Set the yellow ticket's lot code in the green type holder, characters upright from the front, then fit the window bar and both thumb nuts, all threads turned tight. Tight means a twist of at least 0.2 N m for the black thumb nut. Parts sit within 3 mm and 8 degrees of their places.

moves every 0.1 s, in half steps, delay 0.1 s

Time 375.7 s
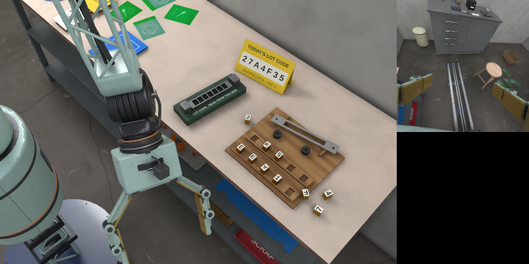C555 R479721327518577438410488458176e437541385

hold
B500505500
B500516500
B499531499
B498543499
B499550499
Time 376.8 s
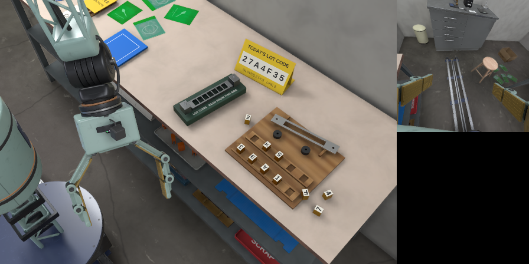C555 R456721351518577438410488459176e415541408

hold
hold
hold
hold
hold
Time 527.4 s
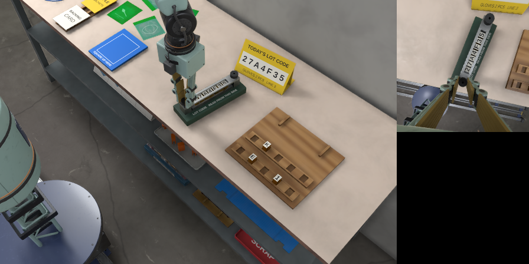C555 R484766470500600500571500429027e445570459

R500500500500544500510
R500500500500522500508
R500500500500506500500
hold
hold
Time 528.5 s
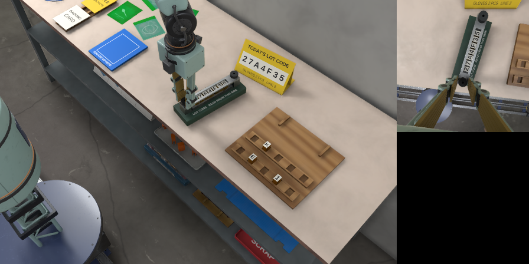C555 R484766470500600500574499433035e445570459

R500500500500420500500
R500500500499420502500
R500500500499420502500
R500500500500420500500
R501500498500420500500
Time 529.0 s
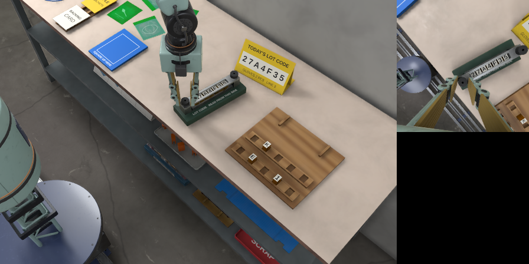C555 R484766470500600500600500504035e445570459

R500500500500422500500
R500500500500420500500
R500500500500420500500
R500500500500420500500
R500500500500420500500
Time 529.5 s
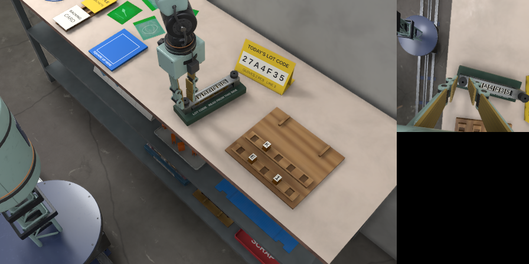C555 R484766469500600500569500572035e445570459

R500500500500420500500
R500500500500422500500
R500500500500420500500
R500500500500420500500
R500500500500422500500
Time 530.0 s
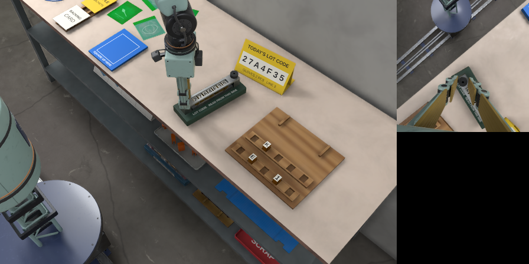C555 R484766469500600500499500600035e445570459

R500500500500420500500
R500500500500420500500
R500500500500420500500
R500500500500420500500
R500500500500420500500
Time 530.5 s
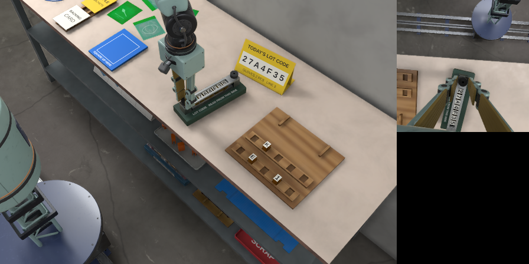C555 R484766469500600500435500576035e445570459

R500500500500420500500
R500500500500420500500
R500500500500420500500
R500500500500420500500
R500500500500420500500
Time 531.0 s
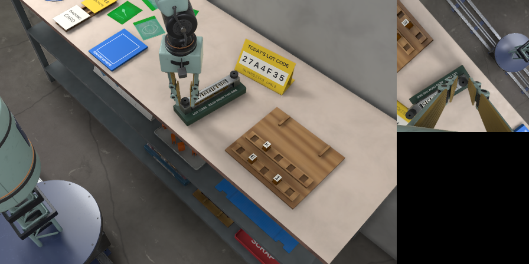C555 R484766469500600500400500502035e445570459

R500500500500420500500
R500500500500420500500
R500500500500422500500
R500500500501424498500
R500500500501438498500
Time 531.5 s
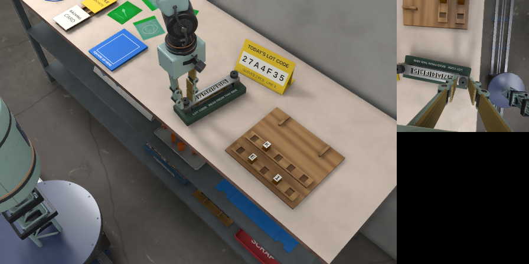C555 R484766469500600500427500432035e445570459

R500500500500456500500
R500500500500476500500
hold
hold
R500500500500500500486
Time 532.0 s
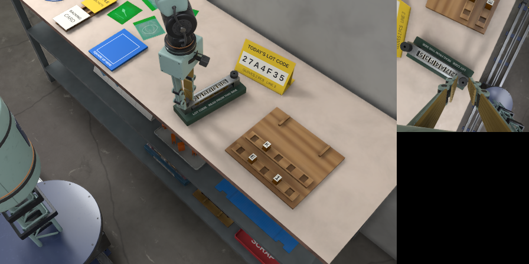C555 R484766469500600500449500414035e445570459

hold
hold
hold
hold
hold
R500500500500500500492
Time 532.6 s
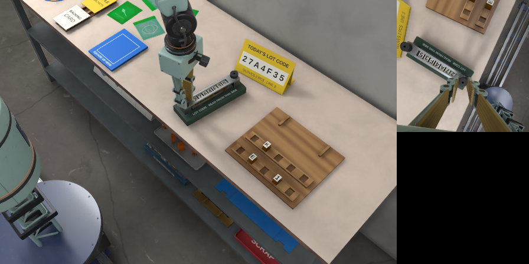C555 R484766469500600500449500414027e445570459

hold
hold
R500500500500518500500
R500500500500538500500
R500500500500556500500
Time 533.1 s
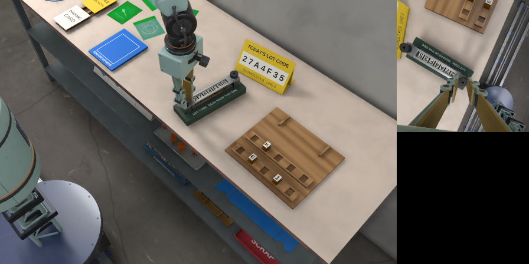C555 R484766469500600500447500415027e445570459

R500500500500572500500
R500500500500578500500
R500500500500578500500
R500500500500580500500
R502500501500580500500
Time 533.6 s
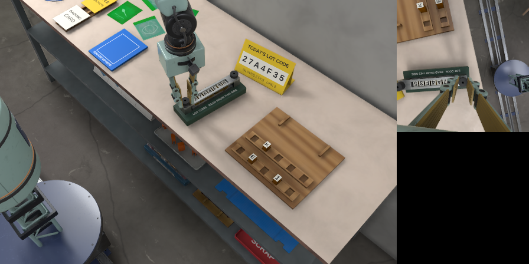C555 R484766469500600500408500461027e445570459

R502500501500578500500
R502500501500578500500
R502500501500580500500
R502500501500580500500
R502500501500580500500
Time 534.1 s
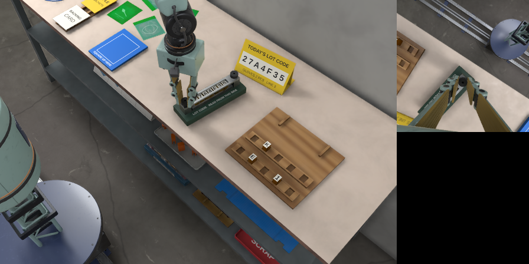C555 R484766469500600500410500543027e445570459

R502500501502580501500
R502500501502578501500
R502500501500578500500
R502500501502578501500
R502500501502580501500
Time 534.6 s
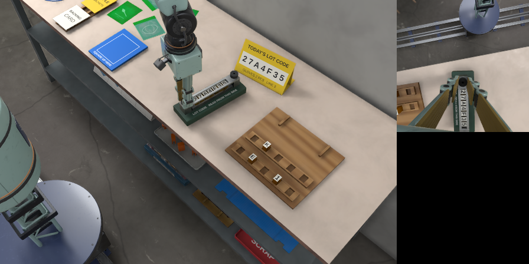C555 R484766469500600500464501593027e445570459

R502500501500580500500
R502500501500578500500
R502500501500578500500
R503500499500580500500
R503500499500580500500
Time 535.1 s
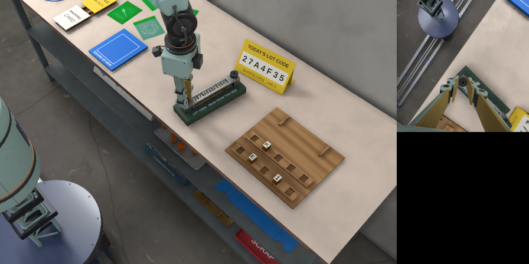C555 R484766469500600500538500592027e445570459

R502500501500578500500
R502500501500578500500
R502500501500580500500
R501500498500582500500
R501500498500578500500
